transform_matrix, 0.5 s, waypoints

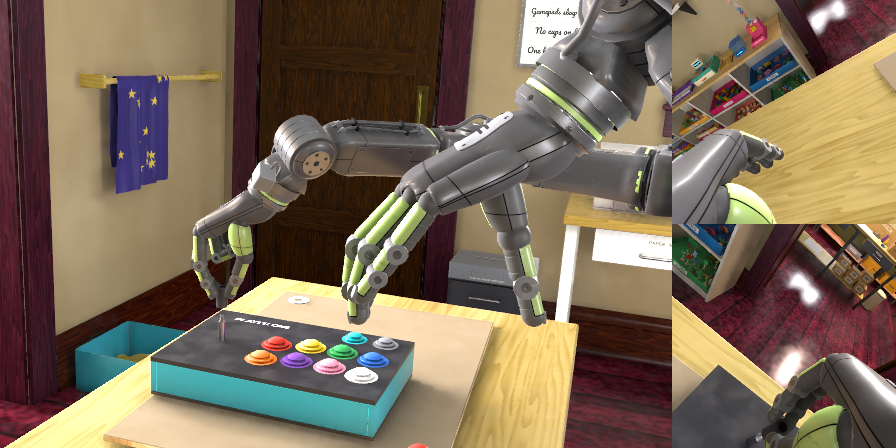R 681 -194 139, 0 1 -100, 98 -17 -1, 6, tips 15 35 124, 23 56 125, 6 57 125, -10 42 56, -22 42 51. L 423 267 293, 0 0 -100, -100 0 0, 96, tips 15 12 123, 21 -106 124, 4 -106 125, -13 -107 122, -28 -104 102. Base. Camera 469 773 461, 6 -97 -23, -100 -8 5
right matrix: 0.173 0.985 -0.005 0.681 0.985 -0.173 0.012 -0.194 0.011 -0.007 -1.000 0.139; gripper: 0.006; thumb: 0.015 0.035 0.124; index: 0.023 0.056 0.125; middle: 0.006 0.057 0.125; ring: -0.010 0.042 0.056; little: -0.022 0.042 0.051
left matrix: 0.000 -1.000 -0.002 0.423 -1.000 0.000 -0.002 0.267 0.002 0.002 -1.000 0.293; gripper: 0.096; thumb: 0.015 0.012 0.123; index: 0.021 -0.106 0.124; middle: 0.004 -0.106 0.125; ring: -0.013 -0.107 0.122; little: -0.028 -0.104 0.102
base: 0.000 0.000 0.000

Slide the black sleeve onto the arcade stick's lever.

right matrix: 0.174 0.985 -0.003 0.681 0.985 -0.174 0.012 -0.196 0.012 -0.005 -1.000 0.138; gripper: 0.000; thumb: 0.016 0.049 0.119; index: 0.022 0.049 0.123; middle: 0.006 0.051 0.122; ring: -0.011 0.043 0.056; little: -0.021 0.041 0.052
left matrix: 0.001 -1.000 -0.002 0.423 -1.000 -0.001 -0.002 0.268 0.002 0.002 -1.000 0.292
